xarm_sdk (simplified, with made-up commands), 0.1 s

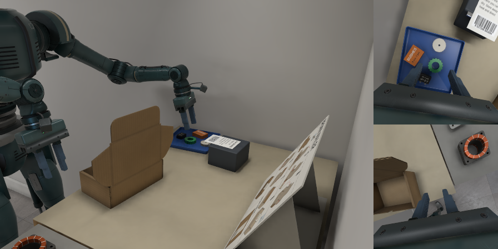R 376 -217 986, 26 -2 -96, -37 -92 -9, 34. L 581 347 933, 26 -3 -96, -9 -100 1, 64. Base. Camera 896 -819 1408, -25 89 -37, 96 28 3
right.set_servo_cartesian([376.4, -216.6, 986.3, -174.9, -14.4, -23.2])
right.set_gripper_position(262)
left.set_servo_cartesian([580.7, 346.7, 933.5, 179.6, -15.3, -5.1])
left.set_gripper_position(498)
base.move(0.0, 0.0, 0.0)

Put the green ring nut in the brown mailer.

right.set_servo_cartesian([376.2, -216.7, 986.2, -174.9, -14.4, -23.2])
left.set_servo_cartesian([581.1, 346.7, 932.1, 179.8, -15.5, -5.1])
base.move(-0.1, 0.1, 0.0)
